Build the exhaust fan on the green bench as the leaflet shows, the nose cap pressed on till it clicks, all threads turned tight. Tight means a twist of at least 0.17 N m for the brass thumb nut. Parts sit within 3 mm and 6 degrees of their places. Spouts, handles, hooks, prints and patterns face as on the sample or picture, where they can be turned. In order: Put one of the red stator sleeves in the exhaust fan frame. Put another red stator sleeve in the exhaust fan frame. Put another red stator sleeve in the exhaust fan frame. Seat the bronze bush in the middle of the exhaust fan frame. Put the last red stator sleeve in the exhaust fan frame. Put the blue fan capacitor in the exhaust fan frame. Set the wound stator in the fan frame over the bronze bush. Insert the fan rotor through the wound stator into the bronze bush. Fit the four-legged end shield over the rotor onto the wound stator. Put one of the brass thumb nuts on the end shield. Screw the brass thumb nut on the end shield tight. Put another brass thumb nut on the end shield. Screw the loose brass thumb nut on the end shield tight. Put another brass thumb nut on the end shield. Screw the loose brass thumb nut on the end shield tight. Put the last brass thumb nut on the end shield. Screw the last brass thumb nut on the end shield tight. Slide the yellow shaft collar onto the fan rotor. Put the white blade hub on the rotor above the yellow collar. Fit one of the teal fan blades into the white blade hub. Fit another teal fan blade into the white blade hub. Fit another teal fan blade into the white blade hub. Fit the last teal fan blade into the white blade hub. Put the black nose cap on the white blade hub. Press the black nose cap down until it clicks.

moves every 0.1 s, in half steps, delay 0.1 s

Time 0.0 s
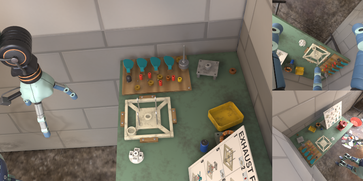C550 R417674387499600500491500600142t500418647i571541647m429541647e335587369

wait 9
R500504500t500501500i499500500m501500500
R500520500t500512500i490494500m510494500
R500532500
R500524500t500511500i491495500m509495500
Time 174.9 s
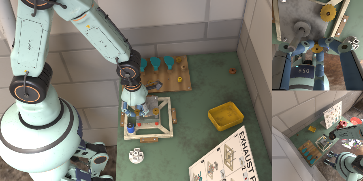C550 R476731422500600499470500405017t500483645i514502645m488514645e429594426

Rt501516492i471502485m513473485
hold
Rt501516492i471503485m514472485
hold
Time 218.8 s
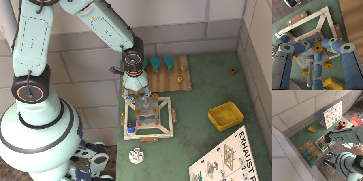C550 R475729440497600502581501558020t500483647i515509646m485510646e428594431

R500504500499492496500t500496500i504502500m497502500
R500504500500462500500t500489500i509505500m491505500
R500502500500430500500t500488500i510506500m490505500
R500500500499412498500t500492500i507504500m493503500
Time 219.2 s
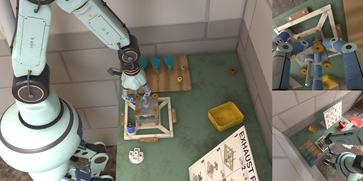C550 R475730440500600500568500573033t500476647i521512646m479513647e428594431

R500500500497416499500i503502500
R500500500498448501500
R500500500500482500500
R500500500
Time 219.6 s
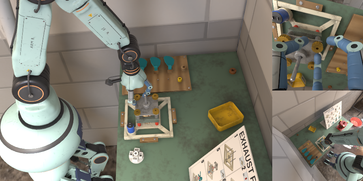C550 R475730440500600500526500596043t500470647i526515646m474515647e428594431

R500500500500500500500
hold
R503500501
R513500506
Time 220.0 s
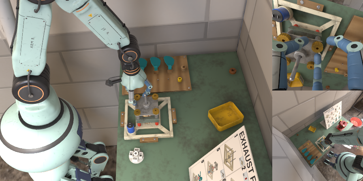C550 R476730440500600500526500597043t500470647i526515646m474515647e428594431

R522500513
R512500521
R494500528
R472500532
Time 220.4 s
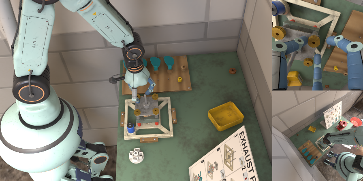C550 R478730443500600500526500597047t500465648i526515646m474515647e430595433

R461502539t500506499
R481502544t500510498
R509500539t500510498
R524500512t500502499
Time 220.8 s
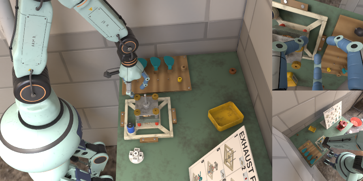C550 R474730452500600500526500597043t500472646i526515646m474515647e428594435

R528500485t500499500
R535500467
R538500460t500494502
R518502457t500490503
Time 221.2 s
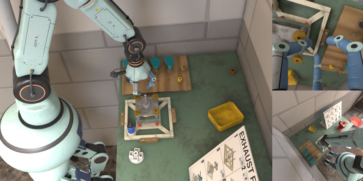C550 R481730447500600500526500597038t500479644i526515646m474515647e432596434

R492502462t500488503
R475500486t500490503
R468500512t500496501
R462500530t500501500
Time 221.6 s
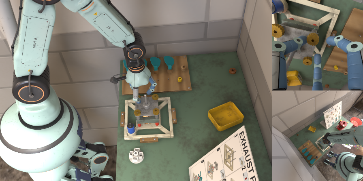C550 R478730444500600500526500597048t500463648i526515646m474515647e430595433

R462500536t500506498
R482500543t500511498
R509500539t500510498
R525500514t500503499
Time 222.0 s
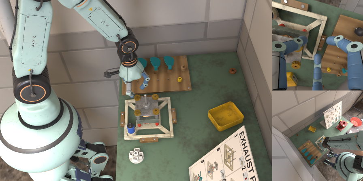C550 R474730452500600500526500597043t500471647i526515646m474515647e428594435

R528500485
R535500467t500499500
R538500460t500496502
R518502457t500491503
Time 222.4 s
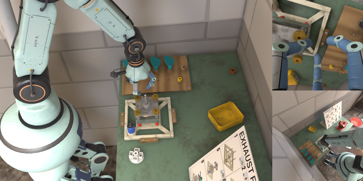C550 R481730447500600500526500597038t500478644i526515646m474515647e432596434

R492502462t500489504
R473500487t500490503
R468500512t500495501
R465500531t500501499
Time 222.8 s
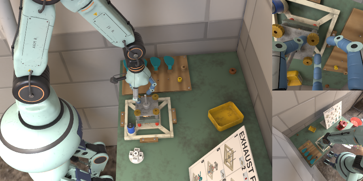C550 R478730443500600500526500597048t500464648i526515646m474515647e430595433

R463500538t500506498
R482500543t500511498
R507500540t500511498
R523500515t500504499
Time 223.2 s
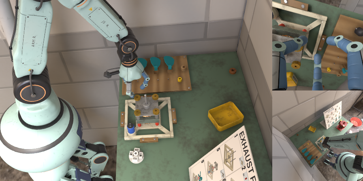C550 R474730452500600500526500597043t500471646i526515646m474515647e428594435

R530500484t500501500
R536500467t500498500
R536500460t500496501
R518502457t500491503
